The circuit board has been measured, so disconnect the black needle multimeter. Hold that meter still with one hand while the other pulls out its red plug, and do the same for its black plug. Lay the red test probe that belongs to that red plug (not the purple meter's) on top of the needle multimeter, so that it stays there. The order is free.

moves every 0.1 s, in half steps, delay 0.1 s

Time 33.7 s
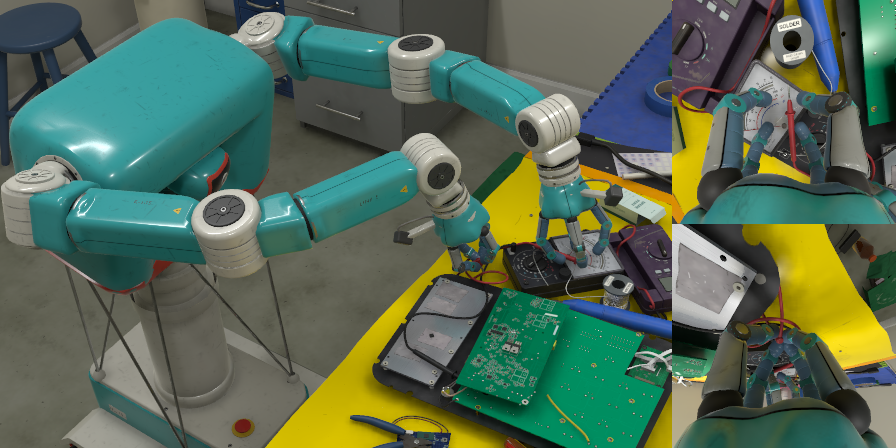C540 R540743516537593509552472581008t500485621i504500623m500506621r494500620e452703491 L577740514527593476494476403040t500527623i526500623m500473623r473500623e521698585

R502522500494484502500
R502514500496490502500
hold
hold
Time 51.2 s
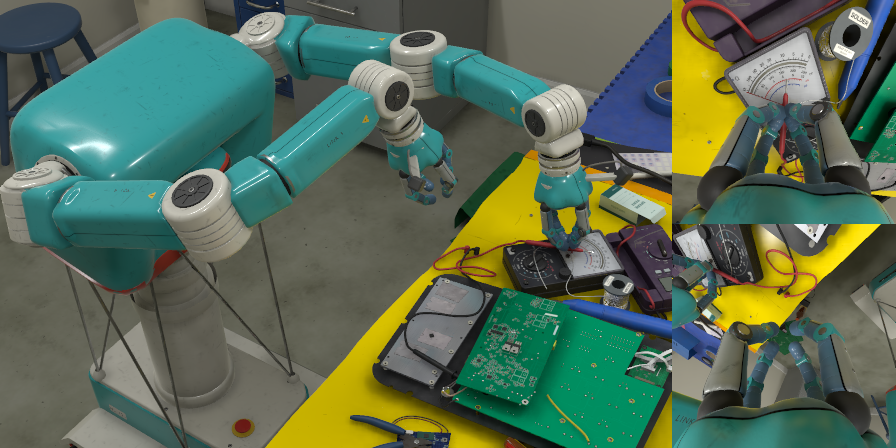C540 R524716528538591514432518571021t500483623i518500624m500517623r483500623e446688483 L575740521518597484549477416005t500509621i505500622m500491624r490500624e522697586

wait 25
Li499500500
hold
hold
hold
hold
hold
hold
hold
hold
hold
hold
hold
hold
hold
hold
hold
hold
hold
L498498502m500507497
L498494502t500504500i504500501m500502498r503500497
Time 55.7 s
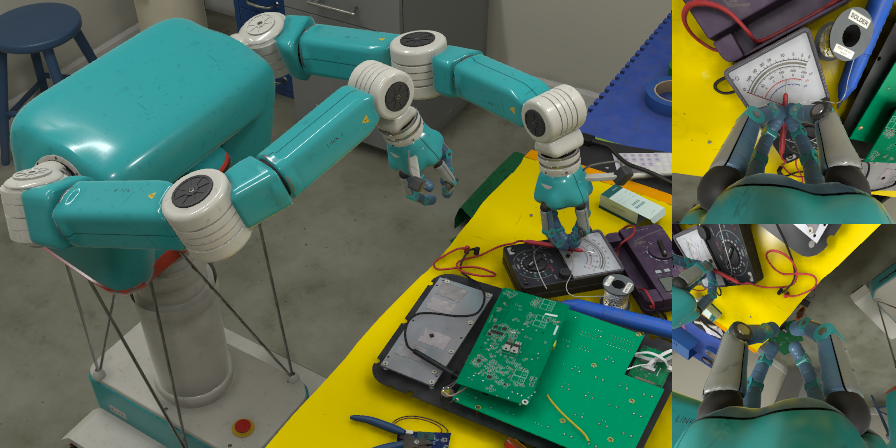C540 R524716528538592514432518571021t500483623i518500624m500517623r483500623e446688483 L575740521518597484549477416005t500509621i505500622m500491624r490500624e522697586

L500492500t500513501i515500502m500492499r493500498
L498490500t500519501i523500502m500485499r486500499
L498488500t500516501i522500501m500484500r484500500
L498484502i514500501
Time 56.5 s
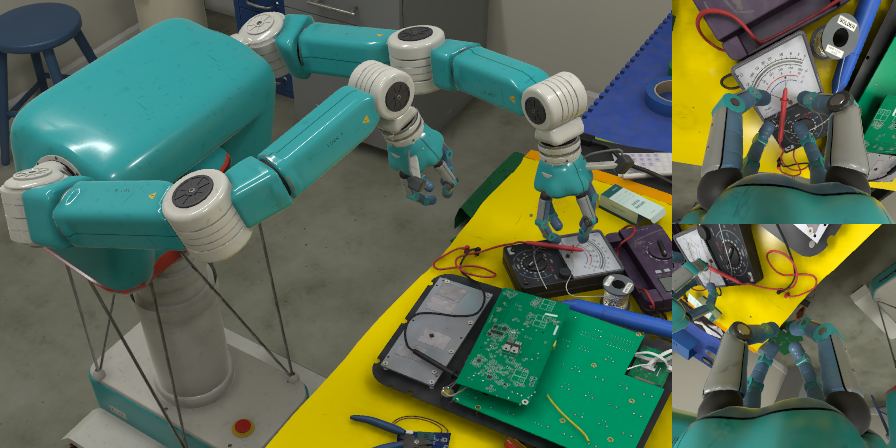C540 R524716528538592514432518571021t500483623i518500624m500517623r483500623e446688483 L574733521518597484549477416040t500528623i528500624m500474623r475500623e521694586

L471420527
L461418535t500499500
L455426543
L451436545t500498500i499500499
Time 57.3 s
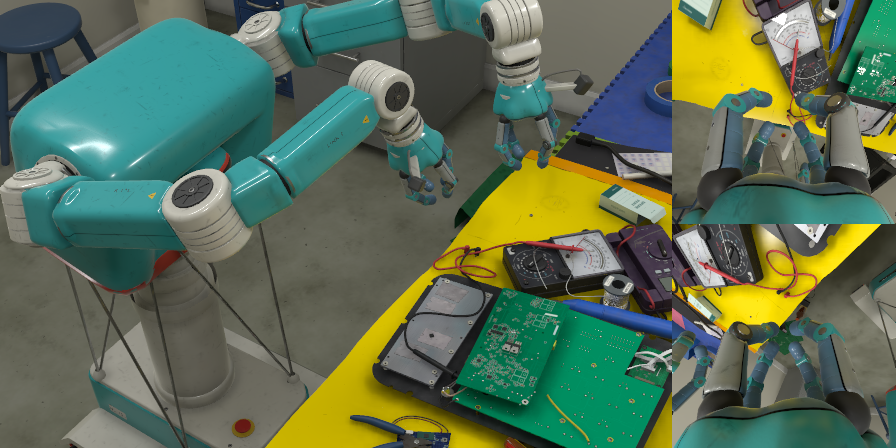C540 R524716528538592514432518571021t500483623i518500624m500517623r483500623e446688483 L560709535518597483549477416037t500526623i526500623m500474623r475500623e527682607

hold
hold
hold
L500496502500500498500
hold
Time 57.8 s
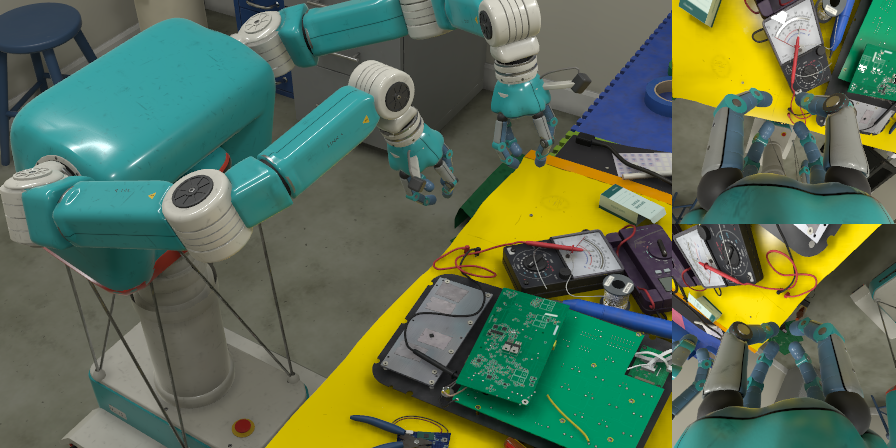C540 R524716528538592514432518571021t500483623i518500624m500517623r483500623e446688483 L559709535517597484549477416038t500526623i526500623m500474623r475500623e527681608

hold
L498498500
hold
hold
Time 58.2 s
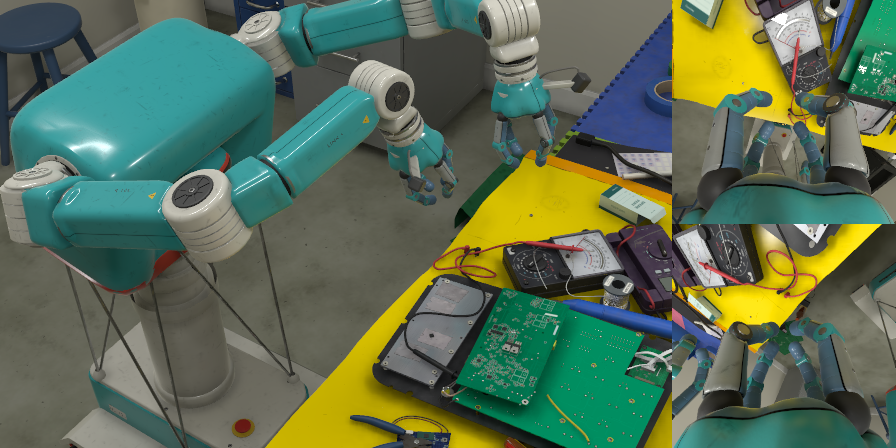C540 R524716528538592514432518571021t500483623i518500624m500517623r483500623e446688483 L560709535518597484549477416038t500526623i526500623m500474623r475500623e527681608

hold
hold
hold
hold
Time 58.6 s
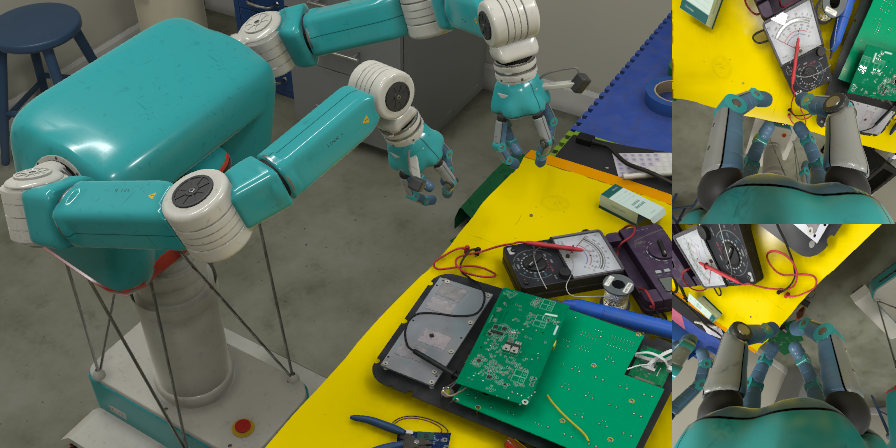C540 R524716528538592514432518571021t500483623i518500624m500517623r483500623e446688483 L560709535518597484549477416038t500526623i526500623m500474623r475500623e527681608

done
